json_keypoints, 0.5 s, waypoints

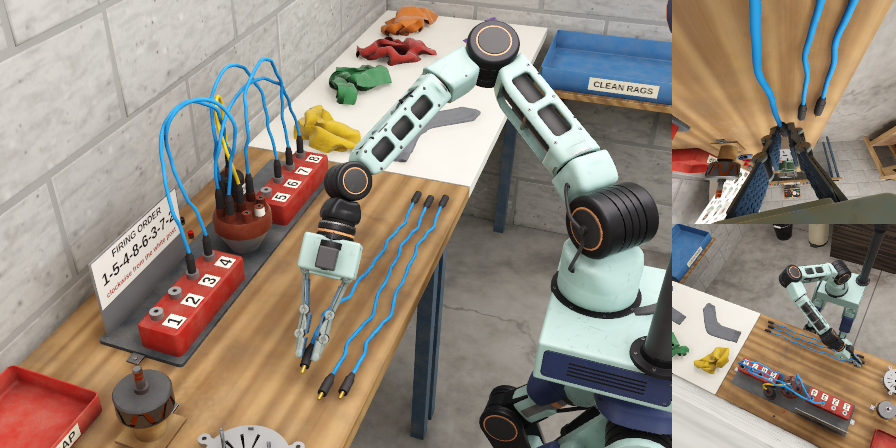R 448 277 64, -1 66 -75, -98 -16 -13, 14. Base. Camera 52 1094 924, 32 -76 -56, -93 -38 -2
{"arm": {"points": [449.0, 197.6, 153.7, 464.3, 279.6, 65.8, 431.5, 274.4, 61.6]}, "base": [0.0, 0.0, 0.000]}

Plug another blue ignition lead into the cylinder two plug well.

{"arm": {"points": [503.5, 219.6, 203.4, 525.6, 272.2, 97.0, 504.0, 257.0, 88.6]}}
